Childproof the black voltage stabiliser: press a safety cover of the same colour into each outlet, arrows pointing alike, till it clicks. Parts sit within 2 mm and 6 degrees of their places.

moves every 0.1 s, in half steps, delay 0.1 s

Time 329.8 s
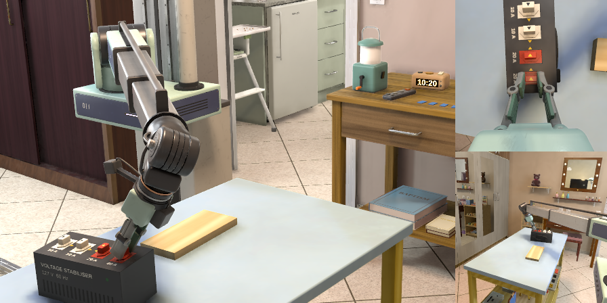C517 R447644566453585524548502588022e468595576

R500554500
R500550500
R500534500
R500518500
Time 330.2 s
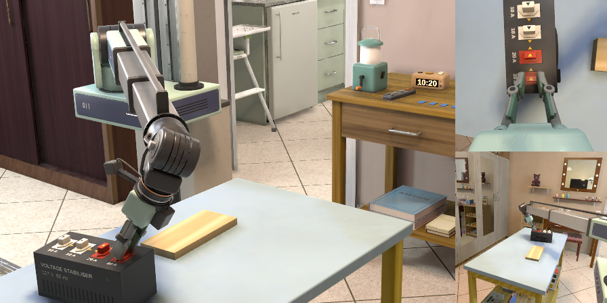C517 R447644566453585524548502587023e468596576

R500506500
R500496500
hold
hold
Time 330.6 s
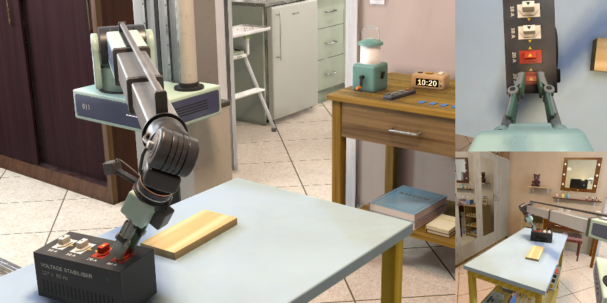C517 R446644566454585525548501588022e467595576

hold
R502498500500500500528
R502500500
hold
R502496500
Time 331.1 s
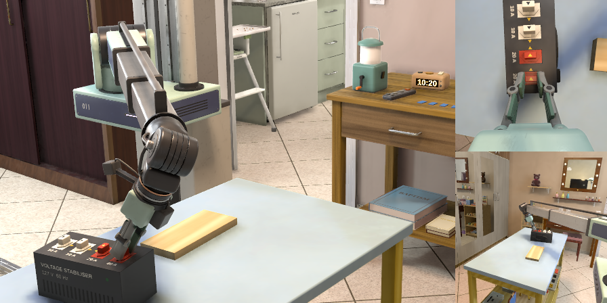C517 R447644566454585525548501588028e467595576

R500492498
R498484500
R500474500
R500466500
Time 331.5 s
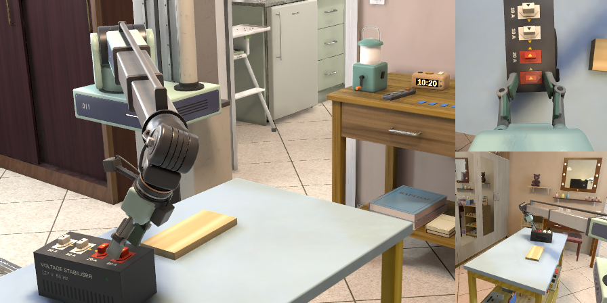C517 R447642566454585525548501588051e467594576

R505456497
R510450494
R512452492
R511458494
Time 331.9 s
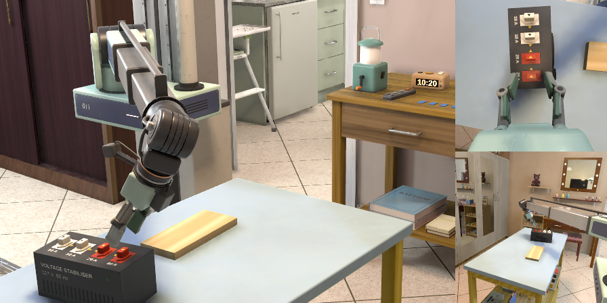C517 R448635565454585525548501588051e468588576

R509470496
R507480497
hold
hold
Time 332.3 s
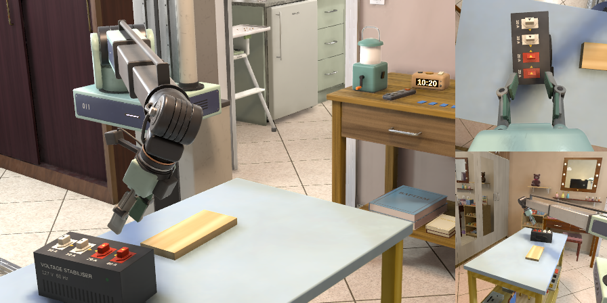C517 R449629565454585525548501588051e470582575

hold
hold
hold
hold
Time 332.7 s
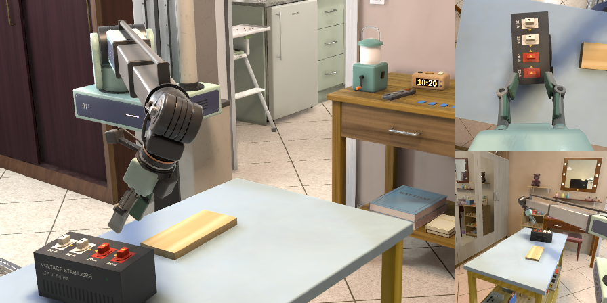C517 R449629565454585525548501588051e470582575

hold
hold
hold
hold
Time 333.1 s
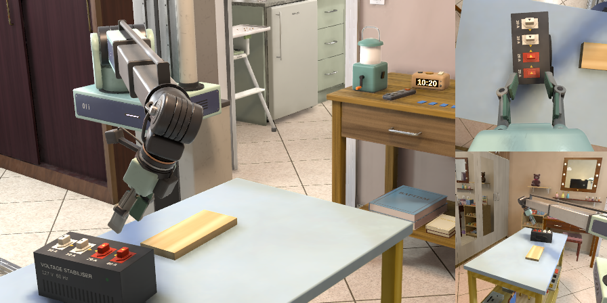C517 R449629565454585525548501588051e470582575

done
